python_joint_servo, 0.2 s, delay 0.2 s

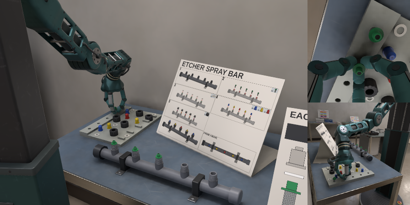R joints 12 39 42 40 -71 98, 600 -44 38, 0 0 -100, -51 -86 0, 7, tips 0 -12 152, 10 6 152, -10 6 152. Torso joints 755. Base. Camera -610 -416 556, 92 15 -37, 14 -99 -6
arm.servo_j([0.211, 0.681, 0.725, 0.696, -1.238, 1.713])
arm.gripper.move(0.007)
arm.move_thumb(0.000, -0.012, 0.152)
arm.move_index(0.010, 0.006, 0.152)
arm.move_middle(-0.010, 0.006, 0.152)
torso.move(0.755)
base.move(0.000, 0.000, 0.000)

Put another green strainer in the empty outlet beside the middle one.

arm.servo_j([0.225, 0.613, 0.942, 0.670, -1.349, 1.812])
arm.gripper.move(0.000)
arm.move_thumb(0.000, -0.007, 0.150)
arm.move_index(0.003, 0.002, 0.148)
arm.move_middle(-0.002, 0.001, 0.148)
